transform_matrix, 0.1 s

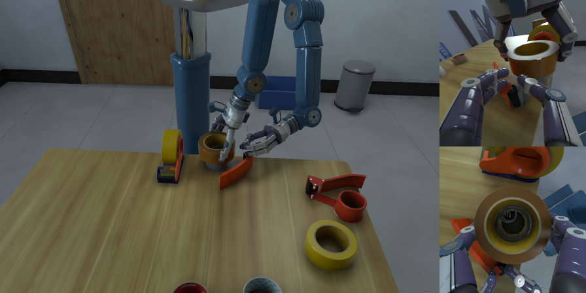R 372 -256 76, -20 -34 -92, -86 50 1, 106, tips 0 -63 146, 12 61 147, -12 61 147. L 435 -192 71, -21 -96 -20, -93 26 -26, 14, tips 0 16 145, 12 -14 146, -12 -16 147. Camera 969 -777 671, -60 53 -60, 66 75 1
right matrix: -0.461 -0.864 -0.204 0.372 -0.795 0.504 -0.337 -0.256 0.394 0.007 -0.919 0.076; gripper: 0.106; thumb: 0.000 -0.063 0.146; index: 0.012 0.061 0.147; middle: -0.012 0.061 0.147
left matrix: -0.299 -0.931 -0.209 0.435 -0.132 0.257 -0.957 -0.192 0.945 -0.259 -0.199 0.071; gripper: 0.014; thumb: 0.000 0.016 0.145; index: 0.012 -0.014 0.146; middle: -0.012 -0.016 0.147

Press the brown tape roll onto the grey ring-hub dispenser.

right matrix: -0.460 -0.864 -0.203 0.372 -0.796 0.503 -0.337 -0.256 0.394 0.006 -0.919 0.063; gripper: 0.092; thumb: 0.000 -0.036 0.148; index: 0.012 0.038 0.148; middle: -0.012 0.039 0.148
left matrix: -0.293 -0.933 -0.208 0.435 -0.138 0.257 -0.957 -0.192 0.946 -0.251 -0.204 0.069; gripper: 0.013; thumb: 0.000 0.017 0.145; index: 0.012 -0.015 0.146; middle: -0.012 -0.013 0.147
